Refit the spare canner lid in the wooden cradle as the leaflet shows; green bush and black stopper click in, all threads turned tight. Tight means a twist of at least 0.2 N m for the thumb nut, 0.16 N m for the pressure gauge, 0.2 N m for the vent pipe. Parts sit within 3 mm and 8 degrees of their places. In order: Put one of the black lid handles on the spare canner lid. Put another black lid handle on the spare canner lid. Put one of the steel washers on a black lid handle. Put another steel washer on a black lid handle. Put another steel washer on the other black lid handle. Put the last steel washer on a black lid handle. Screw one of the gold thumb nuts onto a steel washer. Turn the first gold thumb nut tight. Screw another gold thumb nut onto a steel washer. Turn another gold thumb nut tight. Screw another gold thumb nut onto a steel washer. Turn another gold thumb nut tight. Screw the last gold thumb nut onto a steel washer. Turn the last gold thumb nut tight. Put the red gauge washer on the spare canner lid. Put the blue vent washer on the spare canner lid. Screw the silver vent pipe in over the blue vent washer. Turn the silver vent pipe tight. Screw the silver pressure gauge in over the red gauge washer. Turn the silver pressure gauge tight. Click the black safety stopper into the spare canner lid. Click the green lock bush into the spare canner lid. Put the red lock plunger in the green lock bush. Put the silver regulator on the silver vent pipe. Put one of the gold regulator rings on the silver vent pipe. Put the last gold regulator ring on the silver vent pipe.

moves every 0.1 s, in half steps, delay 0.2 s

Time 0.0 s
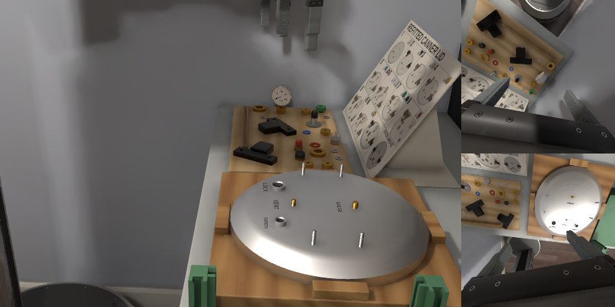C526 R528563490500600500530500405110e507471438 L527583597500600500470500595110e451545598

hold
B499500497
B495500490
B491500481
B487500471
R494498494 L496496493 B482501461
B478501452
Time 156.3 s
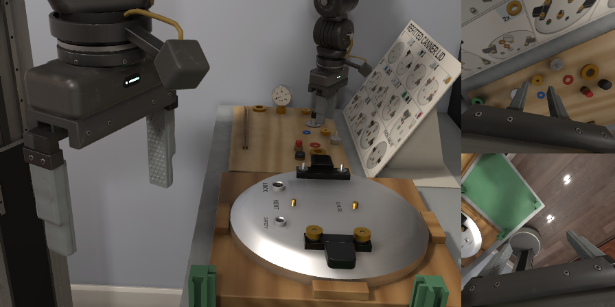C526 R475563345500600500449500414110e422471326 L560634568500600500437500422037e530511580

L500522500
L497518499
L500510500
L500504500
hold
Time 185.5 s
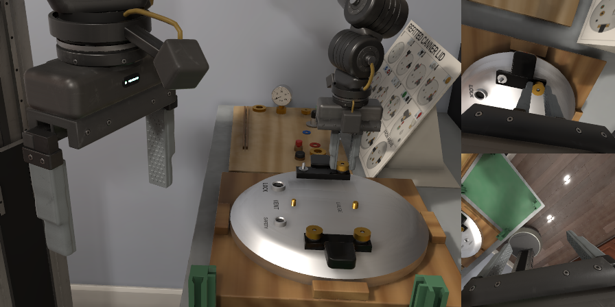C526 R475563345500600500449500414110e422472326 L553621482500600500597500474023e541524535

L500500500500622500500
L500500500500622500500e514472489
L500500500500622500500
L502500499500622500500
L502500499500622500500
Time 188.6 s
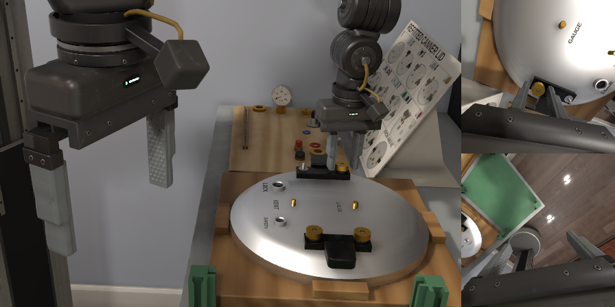C526 R475563345500600500449500414110e422472326 L553621482500600500401500487034e548510527

L500474507500494500500
L500470519500488500500
L498476543500482500500
L499488568500476500500
L498502593500470500503
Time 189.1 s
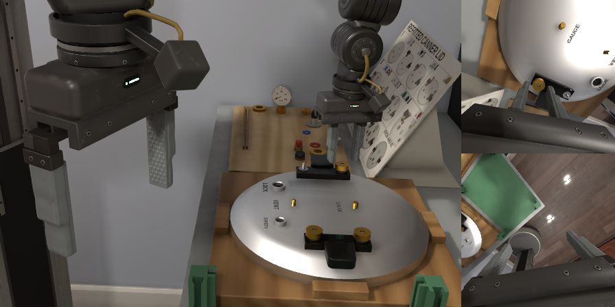C526 R475563345500600500449500414110e422472326 L553616484500600500402500482034e549506532

L499510613500464500500
L496512629500460500500
L497512633500458500500
L496514636500458500500
L498514632498458501500e462484596
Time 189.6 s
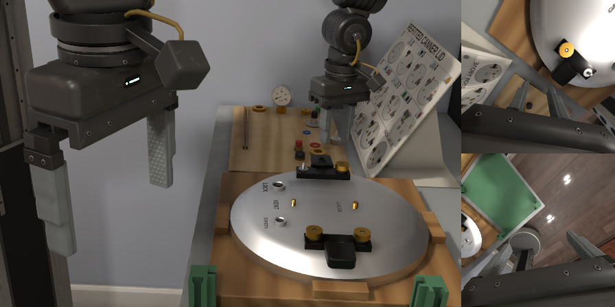C526 R475563345500600500449500414110e422472326 L552617514500600500413500451037e544505558

L496514636500456500500e457484591
L498512632500458500500
L497512633500458500500
L498512635500458500500
L495514634500458500500
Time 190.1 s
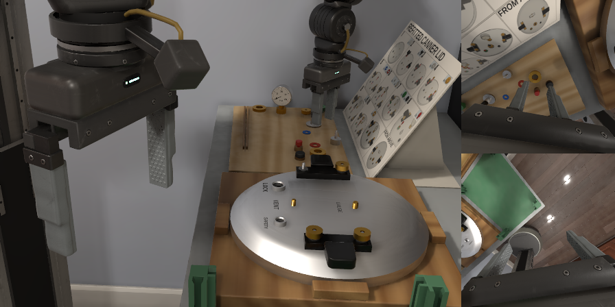C526 R475563345500600500449500414110e422472326 L552620543500600500434500425037e533502580

L497514633500458500500
L498514632500458500500
L498512632500458500500
L497514630500458500500
L498516620502460499500
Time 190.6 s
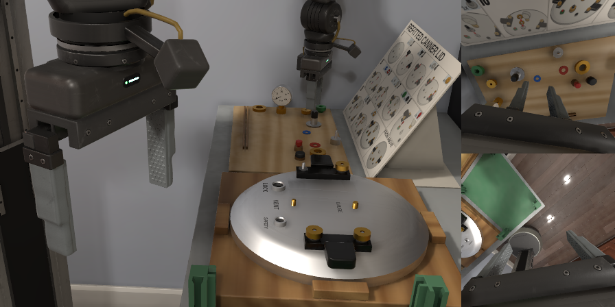C526 R475563345500600500449500414110e422472326 L552624580499600500469499405037e523500593

L498522602502466499500
L498528574500476500500
L499530548500486500500
L499526522
L499518505502498499500
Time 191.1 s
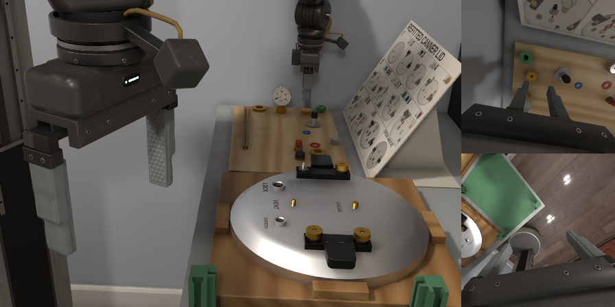C526 R475563345500600500449500414110e422472326 L551630603499600499494499400037e520506594

hold
hold
hold
hold
hold
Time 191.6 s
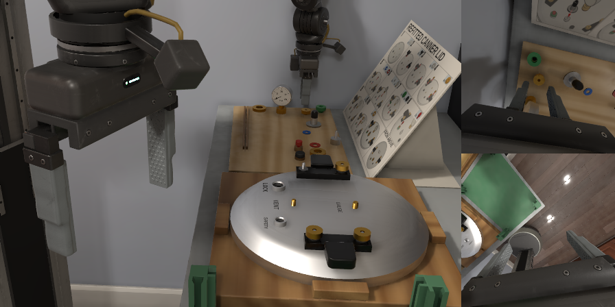C526 R475563345500600500449500414110e422472326 L551632604500600500495500400037e520508593

L506514499
L511528498
L508532498
L504526500
L502520499
L500518500
